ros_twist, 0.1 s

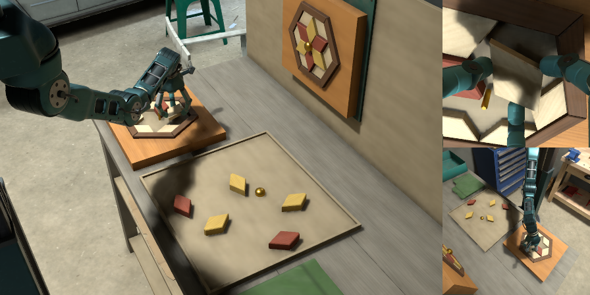R 501 410 67, 0 0 -100, -27 -96 0, 50, tips 0 -33 152, 30 17 152, -29 17 152. Base. Camera 43 -1060 1098, 31 72 -62, 90 -43 -6

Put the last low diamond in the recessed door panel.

twist: {linear: {x: 0.003, y: -0.005, z: -0.031}, angular: {x: 0.00, y: 0.00, z: 0.00}}
gripper: {position: 0.036}
thumb: {thumb_x: 0.000, thumb_y: 0.000, thumb_z: 0.000}
index: {index_x: 0.000, index_y: 0.000, index_z: 0.000}
middle: {middle_x: 0.010, middle_y: 0.000, middle_z: 0.000}
cmd_vel: {linear: {x: 0.000, y: 0.000}, angular: {z: 0.00}}
